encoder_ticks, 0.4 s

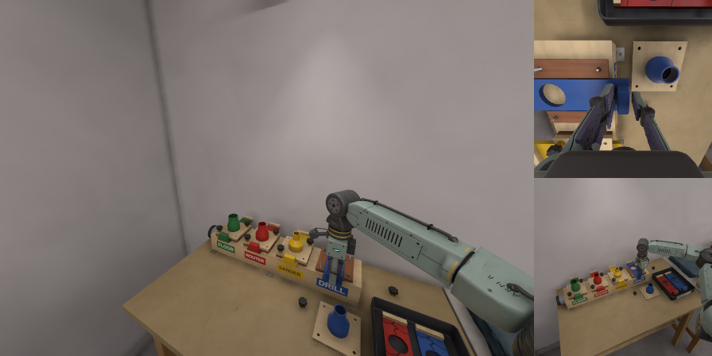R joints 44 108 -85 96 109 -93 144, 737 55 112, 0 0 -100, -100 0 0, 28. Torso joints 593. Base. Camera 239 42 568, 85 43 -29, 45 -89 0
2548,3279,1084,3138,3283,986,3681,28,593,0,0,2048

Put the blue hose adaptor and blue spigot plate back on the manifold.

2547,3285,1091,3133,3289,978,3679,70,593,0,0,2048
